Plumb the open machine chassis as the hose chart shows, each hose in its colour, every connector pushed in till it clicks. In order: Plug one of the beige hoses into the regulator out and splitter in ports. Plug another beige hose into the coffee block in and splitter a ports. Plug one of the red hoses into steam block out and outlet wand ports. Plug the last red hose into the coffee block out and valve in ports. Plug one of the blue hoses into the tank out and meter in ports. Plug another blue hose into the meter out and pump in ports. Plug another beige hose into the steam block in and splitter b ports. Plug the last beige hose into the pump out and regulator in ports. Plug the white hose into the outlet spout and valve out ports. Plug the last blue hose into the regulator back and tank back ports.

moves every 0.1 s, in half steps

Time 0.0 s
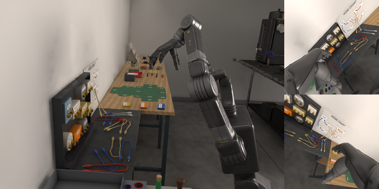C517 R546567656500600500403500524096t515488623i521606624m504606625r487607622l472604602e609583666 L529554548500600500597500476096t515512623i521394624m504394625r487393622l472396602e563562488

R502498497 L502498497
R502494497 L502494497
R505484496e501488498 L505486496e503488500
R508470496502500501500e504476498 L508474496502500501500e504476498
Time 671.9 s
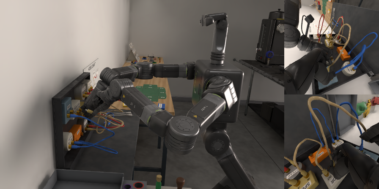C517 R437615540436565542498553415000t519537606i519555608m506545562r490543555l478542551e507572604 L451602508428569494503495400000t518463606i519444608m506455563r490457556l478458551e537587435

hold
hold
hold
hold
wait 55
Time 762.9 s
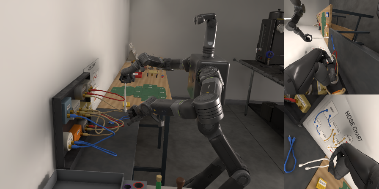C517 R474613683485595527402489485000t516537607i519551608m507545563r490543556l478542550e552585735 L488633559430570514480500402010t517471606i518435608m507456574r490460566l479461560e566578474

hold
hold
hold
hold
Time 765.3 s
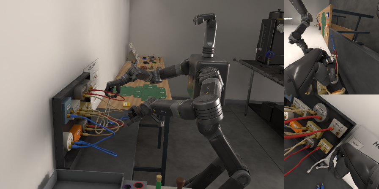C517 R457621623472595484408469476000t516537608i519551609m507545563r490543556l478542550e528604705 L488633559430570515480500402010t517471606i518435608m507456574r490460566l479461560e566578474

R586540514t502512493i502490493e544528535
R582546514500500497500t503514492i503488492e543528532
R578552513500500493500t502512493i502489493
R572560514504500488500t502510494i502491494
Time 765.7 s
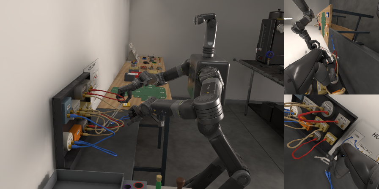C517 R474631625474595484407471476000t517537608i519551609m507545563r490543556l478542550e537610712 L488633558430570515480500402010t517471606i518435608m507456574r490460566l479461560e566578474

R566566512505500484500
R559570511504500481500t502510495
R551576508505500479500i502492495
R544580508505500479500e520516503
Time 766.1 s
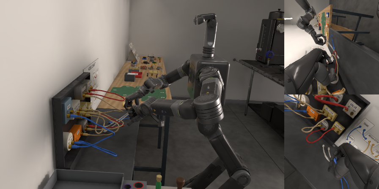C517 R487646627486598487404483476000t516537608i519551609m507545563r490543556l478542550e544615714 L488633559430570515480500402010t517471606i518435608m507456574r490460566l479461560e566578474

R537586507505500479500e517516500
R530588507505500479500
R522580504503500482500
R513568502503500490500
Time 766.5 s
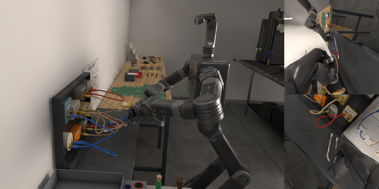C517 R494663628500600491403498475000t517536608i519551609m507545563r490543556l478542550e547619713 L488633558430570515480500402010t517471606i518435608m507456574r490460566l479461560e566578474

R508554503
R503540502501500498500t502510494
R502520501
hold
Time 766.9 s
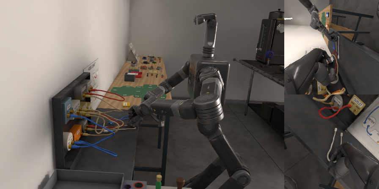C517 R495672629502600492403500475000t517536608i519551608m507545563r490543556l478542550e549622712 L488633558430569515480500402010t517471606i518435608m507456574r490460566l479461560e566578474

Rt502511494i502491495
Rt502513493i502490494
Rt502514492i502489493
Rt502512492i502491493m500500501r500499501l500500501
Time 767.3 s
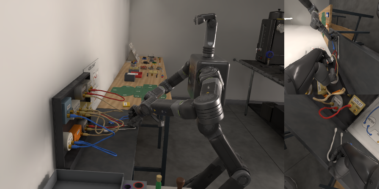C517 R495672629502600492403500475000t517536608i519551608m507545563r490543556l478542550e549622712 L488633558430569515480500402010t517471606i518435608m507456574r490460566l479461560e566578474

R502502501t501505496i500500497m500499505r500498503l500499503
Rt500496498i498510499m500499509r500498508l501498507
Rt500493500i498513500m500500507r500499505l501498505
Rt500491502i498512502m500500505
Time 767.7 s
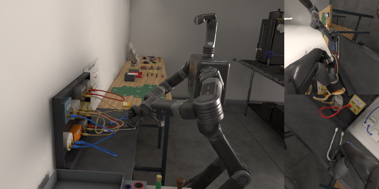C517 R495672629502600492403500475003t517534606i518560607m507544571r490541562l478540556e549622712 L488633558430570515480500402010t517471606i518435608m507456574r490460566l479461560e566578474

Rt500495500i499505501m500499503r500500502l500500502
Rt501499499m500500502
Rm500500502r500500502
R499486502500498500500r500500502l501500502 L499498504
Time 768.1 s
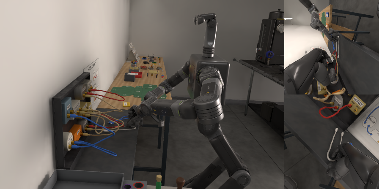C517 R495672629502600492403500475010t518529606i517565608m507543574r490541564l478539558e549622712 L488633558430570515480500402010t517471606i518435608m507456574r490460566l479461560e566578474

R500464500 L500500510
R500448497504490501500r500499501 L500502517
R500444497510480503500e469468505 L500504520
R501450496515472506500e465464504 L498504523500498500500
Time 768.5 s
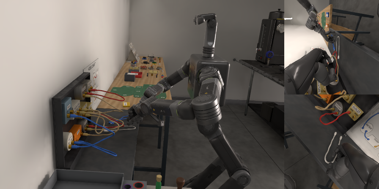C517 R495665628502600494404500470009t518530606i517565608m507543575r490540566l479539560e546618713 L488633561430569515480500402010t517471606i518435608m507456574r490460566l479461560e564579475

R502456491515468506500 L498506526500496500500
R501466486515466506500 L499506529500494500500
R499472482514466508500 L498506533500492500500
R493482480516466509500 L498508536500490500500
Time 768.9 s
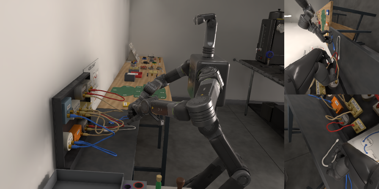C517 R495656626496600506415500447009t518530606i517565608m507543575r490540566l479539560e539613712 L487635567429570512484500401010t517471606i518435608m507456574r490460566l479461560e560582477

R482490484514468511500 L498508536500488500500
R474496491512468511500 L498508533498486499500
R472496494512468511500 L497506530499486502500
R472496497512468514500 L499504529499486502500
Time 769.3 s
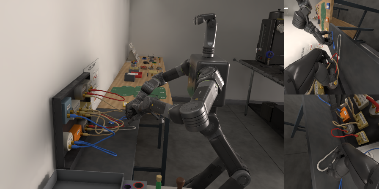C517 R490655623486598514430500429009t518530606i517565608m507543575r490540566l479539560e535609710 L486637573429570505493500400010t517471606i518435608m507456574r490460566l479461560e555589480

R474498498512466514500 L499504529500486500500
R473498500509466514500 L499506529500486500500
R473498500509468514500 L499506529500486500500
R474498501508468516500 L500504527500486500500
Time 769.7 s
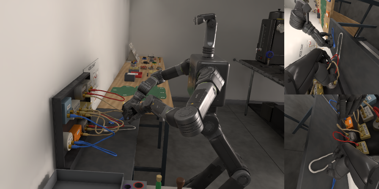C517 R483655623473595517449500414009t518530606i517565608m507543575r490540566l479539560e533606710 L486639578429570498503500400010t517471606i518435608m507456574r490460566l479461560e551597485

R476496499508466516500 L500504527500486500500e478530526
R474496501506468515500 L500506527499486502500
R476498499505468516500 L500506527499486502500
R474500501504468518500 L500506527500488500500
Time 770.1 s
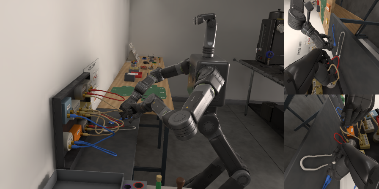C517 R477654622459590513470500405009t518530606i517565608m507543575r490540566l479539560e531602711 L485640584429570491513500401010t517471606i518435608m507456574r490460566l479461560e547603491

R474498501504466518500 L499506529500488500500
R474498501502466517500e490468507 L497506530500486500500
R473500503501466516500 L499506532500486500500
R472500501500468517500 L501506533500486500500
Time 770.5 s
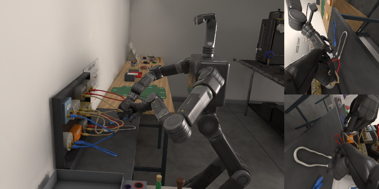C517 R471654622446584504494500400009t518530606i517565608m507543575r490540566l479539560e529596713 L485642589430570484522500403010t517471606i518435608m507456574r490460566l479461560e542611498

R472500501500466517500 L499506534499488502500
R473500500500468517500 L498506533499490502500
R470500500498470516500 L500506527500494500500
R470502500498472513500e481468486 L501504523500496500500
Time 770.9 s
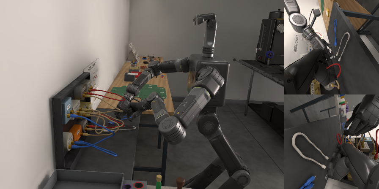C517 R464655621437577490517500401009t518530606i517565608m507543575r490540566l479539560e526588712 L484644596431570479529500404010t517471606i518435608m507456574r490460566l479461560e539617507

R469502502498476513500e493498490 L501504518
R473506500498478513500e504538491 L501502516
R473510500496480512500e513558492 L502502514
R470520500497486508500 L502502514
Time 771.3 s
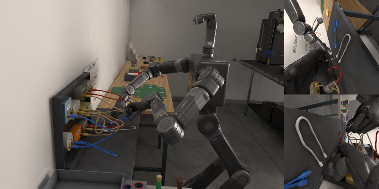C517 R457656621433571478532501405009t518530606i517565608m507543575r490540566l479539560e526592710 L484644599432570478530500405010t517471606i518435608m507456574r490460566l479461560e537619511

R471526499498492503500 L500502513
R482518497
L502498501
hold
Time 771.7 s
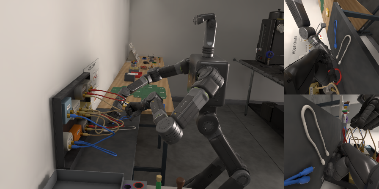C517 R453660621433570475535500406009t518530606i517565608m507543575r490540566l479539560e527599706 L483645601432570478530499405010t517471606i518435608m507456574r490460566l479461560e537619512

hold
R502498501
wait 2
L501498498
hold
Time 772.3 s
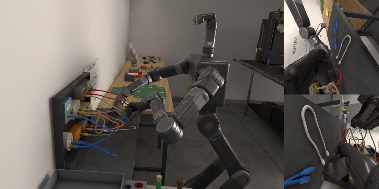C517 R453660621433570475535500406009t518530606i517565608m507543575r490540566l479539560e527599706 L484645601432570478530499405010t517471606i518435608m507456574r490460566l479461560e537619512

hold
R501500498
R492516497 L501498498
R486532495502502501500
R488540496500504503500
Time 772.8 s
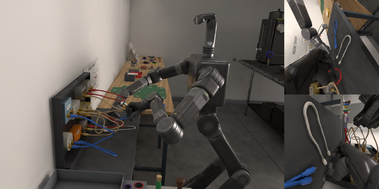C517 R452663620433570475535500406009t518530606i517565608m507543575r490540566l479539560e526602704 L484645601432570478530500405010t517471606i518435608m507456574r490460566l479461560e537619512

R492536497500504503500
R500530500500504500500
R503522500
R503516500
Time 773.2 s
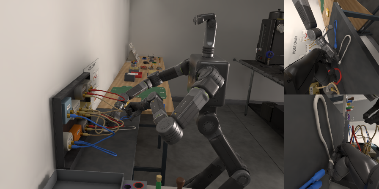C517 R451670620432570477532500405009t518530606i517565608m507543575r490540566l479539560e527607701 L484645601432570478530500405010t517471606i518435608m507456574r490460566l479461560e537619512

R500512500
hold
hold
Rt500499501
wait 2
Rt500504501i500496501
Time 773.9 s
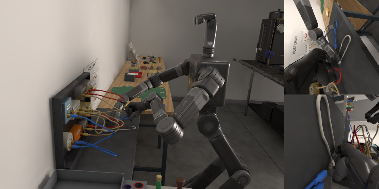C517 R450671620432569477532500405009t517530606i518564607m507543575r490540566l479539560e528608700 L484645601432570478530500405010t517471606i518435608m507456574r490460566l479461560e537619512

hold
Ri501495500
R502506504t501502500i501495500
Rt501502500i501495500
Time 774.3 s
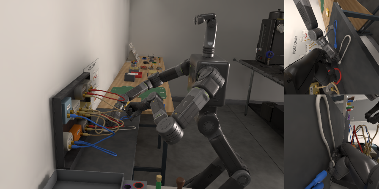C517 R450671620432569477532500405003t517534606i518561607m507543575r490540566l479539560e528608700 L484645600432570478530500405010t517471606i518435608m507456574r490460566l479461560e537619512

Ri501495500
Rt500502500i500495500
Rt500503500
Ri500496501
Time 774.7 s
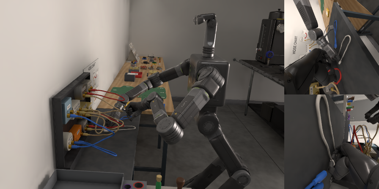C517 R450671620432569477532500405000t517535607i519556607m507543575r490540566l479539560e528608700 L484645600432570478530500405010t517471606i518435608m507456574r490460566l479461560e537619512

Rt501503497i501496498m500500499r500500499l500500499
Rt502509494i502491494m500500497r500500497l500500497
Rt502515491i503485491
R501496508500498500500t502515492m500500497r500500497l501500497
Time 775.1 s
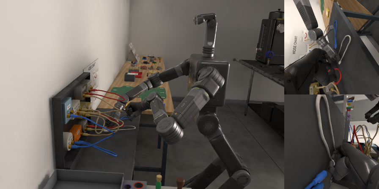C517 R450671620432569477532500405000t518536606i519556607m507543572r490540563l479539557e528608700 L484645600432570478530500405010t517471606i518435608m507456574r490460566l479461560e537619512

R500478520502496501500m500500497r500500497e500484517
R497468530502500501500m500500497l501501498e503476527 L500506510
R496470539500508500500t501511494i502488493m500500497r500500497l500500498e506474532 L495518526
R497482545500518500500t501507497i501492496m500500497l500500498e507472535 L481532543500496500500
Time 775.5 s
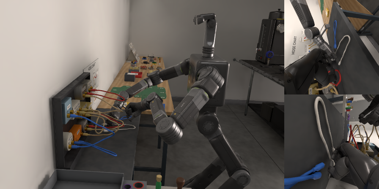C517 R450667625431569478531501405000t518536606i519555608m507543568r491540560l479540555e528604705 L483647603432570478530500405010t517471606i518435608m507456574r490460566l479461560e536621514

R497488545500526500500m500500497r500501497l500500498e503466532 L461538553500492500500
R496492539500528500500m500500497l500501498e497456525 L450534547502492501500
R497496530500524500500t501508496m500500497r499501498e491452516 L451518529502494501500
R499498524500520500500t501509496i502491495m500501498r499501499l500501499e482446507 L455508514502494501500
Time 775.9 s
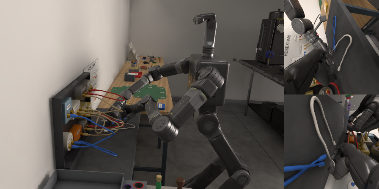C517 R448665634429569491514501401000t518536606i519555609m507543564r490541557l479541552e528596710 L474654612433570475535500406010t517471606i518435608m507456574r490460566l479461560e533624526

R503496512497516500500t501508496i502492495l500501499e469430492 L457504508502494501500
R501494518498516499500t501510495i502491494m500501499r500502499e458410476 L452504507500494500500
R497496535500522500500t501511494i501489493e463412473 L433506503500492500500
R495500544503524500500t501513493i501488492 L419512502502492501500
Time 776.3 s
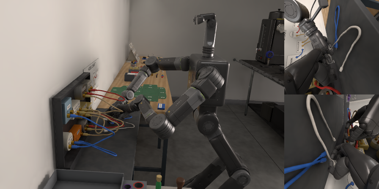C517 R448665639428569499501499400000t518537606i522555609m507545563r490543556l478542551e521580707 L463655613434570471540500408010t517471606i518435608m507456574r490460566l479461560e529623531

R499502529501524498500t502513492i500487491 L430522498
R499500512501520498500t502515492i499486490 L455524497
R502498501502512501500t503515491i502484489 L481516496
hold
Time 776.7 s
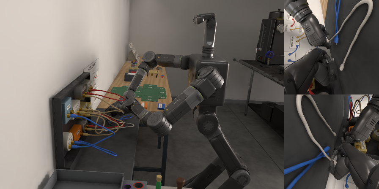C517 R447665644429570509487500401000t516538606i519554608m507545563r490543556l478542551e517571702 L452660613435570470542500409010t517471606i518435608m507456574r490460566l479461560e527622535

Rt502511495i502489493
Rt502507497i501492496
hold
Ri501492495
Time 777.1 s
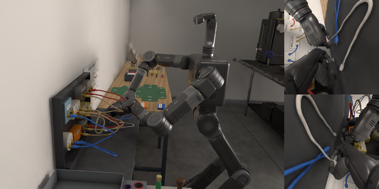C517 R447665644429569510487500401000t516537606i519555609m507545563r490543556l478542551e517571701 L452660613434570470541500409010t517471606i518435608m507456574r490460566l479461560e527622535

hold
R504498495
hold
hold
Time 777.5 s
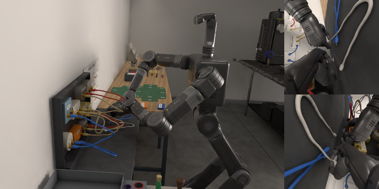C517 R448665643429569510487500401000t516537606i519555609m507545563r490543556l478542551e517571701 L452660613434570470541500409010t517471606i518435608m507456574r490460566l479461560e527622535

hold
L506518499500494500500
L510538497500488500500
L510544497500486500500
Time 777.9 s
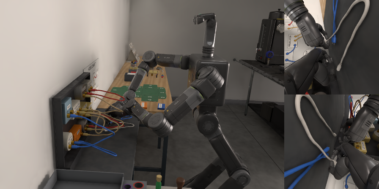C517 R447665643429569510487500401000t516537606i519555609m507545563r490543556l478542551e517571701 L453664613436570468545500411010t517471606i518435608m507456574r490460566l479461560e529624537

L504536498500486500500
L501528498500488500500
L501524498500492500500e502508514
L501516498
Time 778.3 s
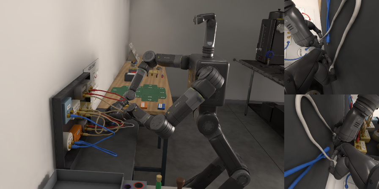C517 R447665643429569510487500401000t516537606i519555609m507545563r490543556l478542551e517571701 L453671612439570463552500415010t517471606i518435608m507456574r490460566l479461560e531628540

L501512498
hold
hold
Lt501500501
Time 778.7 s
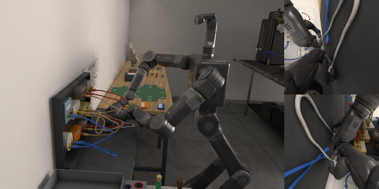C517 R448665643429569510487500401000t516537606i519555609m507545563r490543556l478542551e517571701 L453671612438570463552501415009t517471606i518436607m507456574r490460566l479461560e531628541

L504510498
Lt502500501
Li499498502
Lt501496501i500504501
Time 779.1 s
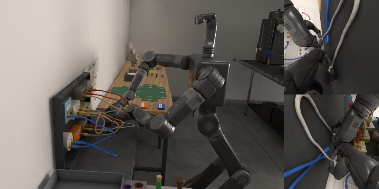C517 R448665643429569510487500401000t516537606i519555609m507545563r490543556l478542551e517571701 L453671612438570463552501415009t516470606i518436607m507456574r490460566l479461560e531628541

hold
Lt501496500i500505500
Lt501497500i501505500
hold
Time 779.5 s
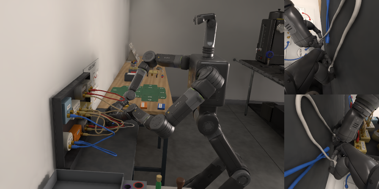C517 R448665644429569510487500401000t516537606i519555609m507545563r490543556l478542551e517571701 L452671613438570463552501415003t517466606i518439608m507456574r490460566l479461560e531628541

Lt501498500i501505500
Lt501498500i501505500
Lt501498500
Lt501498500i501505500
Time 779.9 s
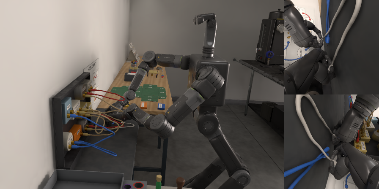C517 R448665644429569510487500401000t516537606i519555609m507545563r490543556l478542551e517571701 L452671613438570463552501415000t517464606i518442608m507456574r490460566l479461560e531628541

Lt500498500
Lt501502500i500501500
Lt501497497i501505497m500500499r500500498l500500499
Lt502491494i502510494m500500497r500500497l501500497
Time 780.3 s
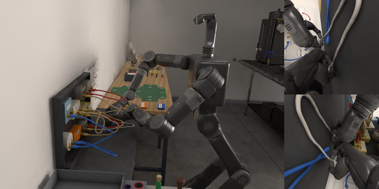C517 R448665643429569510487500401000t516537606i519555609m507545563r490543556l478542551e517571701 L452671613438570463552501415000t517463605i519443607m507456574r490460565l479461559e531628541

Lt503486492i503514492
R503496500500494500500 L506502495t502487493m500500497r500500497l501499497
R504492501500484500500e527534545 L505484496497500498500m500500497r500500497l501500497
R506488502498476499500e548570570 L503468500m500500497r500500497l500500498
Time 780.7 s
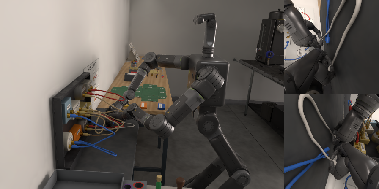C517 R448665643428570504494500400000t516537606i519555609m507545563r490543556l478542551e519574705 L453669612439570462552500415000t518463605i519443607m507456570r491460561l479461555e531628541

R504486501500474500500t502509496i502491495e561594572 L499456504496504499500i503513492m500500497r500500497l500500498
R505484504499476502500t502510495i502489494e566608556 L501462506492508497500t501492496i502509495m500500497r500500497l500500498
R500484517502484501500t502512494i502488492e561596538 L501464506491512496500t500494498i501507497m500500497l500499498
R502484517502484501500t502513493i501487491e546572522 L502470507491512496500m500500497r499499498l500499498
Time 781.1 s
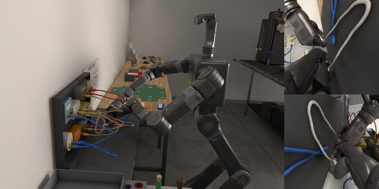C517 R448663645429570494509500400000t517537606i520554609m507545563r490543556l478542551e531593716 L453662614438569462547494412000t518463606i519444608m507456566r491460558l479460553e527624540

R500480513502482501500t503514492i502486490 L502468507489514494500m500500497
R504470508499476502500t502510495i501490494 L504462508483518492500t501493497m500499498r500499499l500499499
R504460511499474502500t502508496i502492495 L502454507480524490500
R506454512499478502500i502492495 L504454505479526492500i502508496m500499499r500499499l500499499
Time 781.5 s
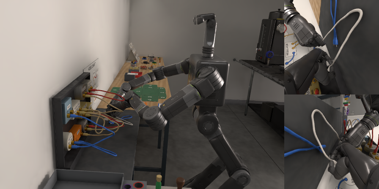C517 R449657647430569482525500403000t517537606i520554609m507545563r490543556l478542551e536599719 L453654616437568463534481408000t518463606i518443608m507455563r490459557l478459552e522617540

R506450509500484500500 L503456502478526493500t501493496
R505448504 L502456501478526493500r499499499
R503448500500500500500 L500454497478526493500r499499499
R504452495500508500500e499464514 L498454493476526495500
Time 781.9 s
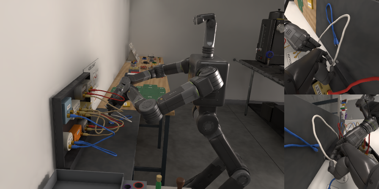C517 R450647648431569479529500404000t517537606i520554609m507545563r490543556l478542551e537595721 L453645616433565464515464408000t518463606i520444608m507455563r490458556l478458551e516608540

R503456492500516500500 L495456486475526497500r500499500
R502462491500524500500 L487464473477524498500
R503470490500530500500 L480476463481522499500
R504476488500530500500 L473492465488514499500
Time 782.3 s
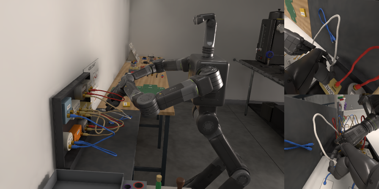C517 R449640648428569492511501401000t517537606i520554609m507545563r490543556l478542551e536586724 L449639611428560466500450413000t518463606i520444608m507455563r490457556l478458551e513600537

R504480488500530500500t502510495i501490494e488458499 L472504474494506501500
R502486491498524499500t502512493i501488492e492480497 L478508483497502500500
R502492494t502513493i500487491e495496496
R501496498500504500500i499488492e498500499
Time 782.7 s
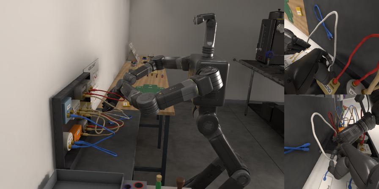C517 R449638647428570501498500400000t517538606i519554609m507545563r490543556l478542551e534580723 L445641608427560466498449414000t518463606i520444608m507455563r490457556l478458551e513599536

Rt501508496i500492495e498500499
hold
Rt502508496
hold
